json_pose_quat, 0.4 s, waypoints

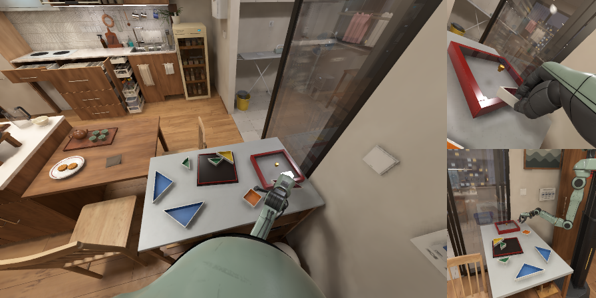R 593 -217 90, 32 -18 -93, 82 -44 37, 0, tips 20 47 149, 30 65 150, 9 63 151, -13 51 68. Base. Camera 109 16 848, 68 14 -72, 20 -98 0
{"arm": {"position": [0.593, -0.217, 0.090], "rotation": [0.163, 0.844, 0.502, 0.092], "gripper": 0.000, "thumb": [0.020, 0.047, 0.149], "index": [0.030, 0.065, 0.150], "middle": [0.009, 0.063, 0.151], "ring": [-0.013, 0.051, 0.068]}, "base": [0.000, 0.000, 0.000]}

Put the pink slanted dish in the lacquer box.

{"arm": {"position": [0.641, -0.079, 0.089], "rotation": [0.161, 0.842, 0.506, 0.093], "thumb": [0.022, 0.069, 0.140], "index": [0.029, 0.054, 0.146], "middle": [0.007, 0.051, 0.145]}}
